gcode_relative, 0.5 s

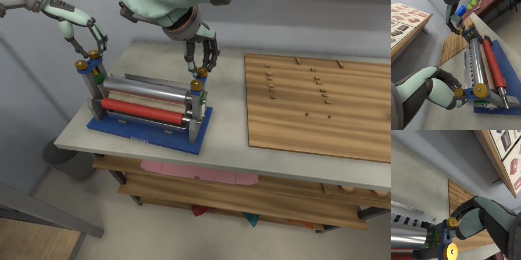R 586 -11 176, -1 -6 -100, 73 -68 3, 21, tips 14 23 104, 17 56 105, 4 57 105. L 659 256 176, 0 -1 -100, -30 96 -1, 21, tips 14 -23 104, 18 -55 106, 3 -56 105. Base. Head 0 34. Camera 234 2 402, 62 0 -78, 0 -100 0

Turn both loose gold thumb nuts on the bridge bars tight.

T1 G91 G1 X-2.0 Y0.1 Z2.8 A0.3 B0.2 C55.4 S30.8
T1 M100 (thumb) -0.6 -4.1 0.1
T1 M100 (index) -0.3 4.5 -0.1
T1 M100 (middle) 0.0 4.0 0.0
T2 G91 G1 X0.5 Y-1.7 Z3.2 A0.4 B0.3 C55.4 S30.7
T2 M100 (thumb) -1.2 3.8 0.1
T2 M100 (index) -1.0 -5.4 0.1
T2 M100 (middle) 0.0 -3.4 0.0
